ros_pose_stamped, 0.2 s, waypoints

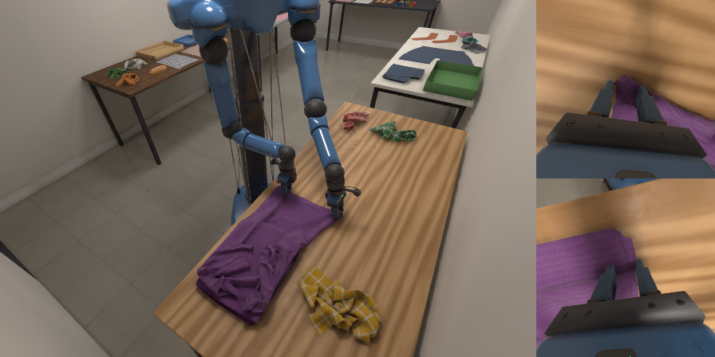R 400 -63 826, 0 0 -100, -47 88 0, 36. L 642 61 827, 19 10 -98, 47 -88 0, 42. Base. Camera 1205 -570 1798, -65 33 -68, 48 88 -4
right_pose: {position: {x: 0.4000, y: -0.0631, z: 0.8262}, orientation: {x: -0.242, y: 0.970, z: 0.000, w: 0.001}}
right_gripper: {position: 0.0358}
left_pose: {position: {x: 0.6423, y: 0.0610, z: 0.8266}, orientation: {x: -0.965, y: -0.241, z: -0.103, w: 0.025}}
left_gripper: {position: 0.0418}
base: {forward: 0.0000, left: 0.0000, turn_left: 0.000}

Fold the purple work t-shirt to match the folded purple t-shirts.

right_pose: {position: {x: 0.4012, y: -0.0636, z: 0.8244}, orientation: {x: -0.242, y: 0.970, z: 0.000, w: 0.001}}
left_pose: {position: {x: 0.6441, y: 0.0589, z: 0.8236}, orientation: {x: -0.965, y: -0.241, z: -0.103, w: 0.025}}
